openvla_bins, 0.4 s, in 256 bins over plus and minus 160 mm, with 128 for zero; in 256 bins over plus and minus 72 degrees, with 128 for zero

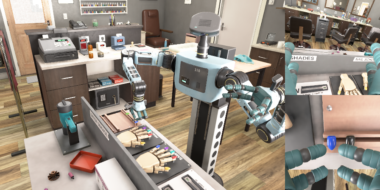R -25 151 1271, -1 90 43, -53 -37 77, 14, tips 19 -15 109, 19 15 109, -19 15 109, -19 -14 109. L 316 27 682, -96 16 -21, -27 -61 74, 112, tips 19 66 131, 19 -66 131, -19 -66 131, -19 66 131. Base. Camera 704, 1 -91 -42

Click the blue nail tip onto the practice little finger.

128 137 131 128 128 128 32 128 128 128 128 128 128 128 128 128 128 128 128 128 128 128 128 128 128 255 128 128 128 128 128 128 128 128 128 128 128 128 128 128 128
